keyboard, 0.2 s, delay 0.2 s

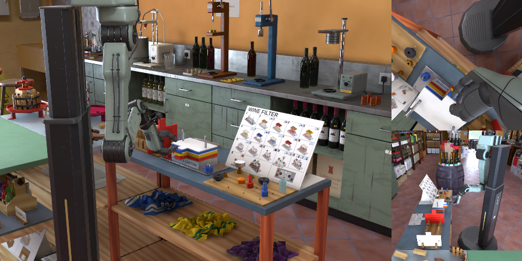R -103 646 2117, 71 29 64, -18 95 -24, 13, tips 19 40 149, 30 72 150, 9 72 150, -13 49 79. Base. Camera 763, 0 27 96, 100 1 0

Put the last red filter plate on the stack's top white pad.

> a8 r9 w28 i1 e8 j9 x1
